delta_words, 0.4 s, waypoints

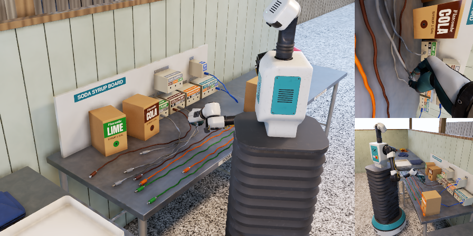R 118 986 1927, 19 72 67, -97 3 24, 3, tips 14 34 124, 17 59 126, 7 45 62, -10 42 56, -22 42 51. Base. Camera 1053, 0 44 90, 100 -1 0

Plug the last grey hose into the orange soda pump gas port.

R left 19 up 21 away 13 ccw 17 tipright 3 close 3t502513496i502485495m500500500r500501500l500500500 B500500500
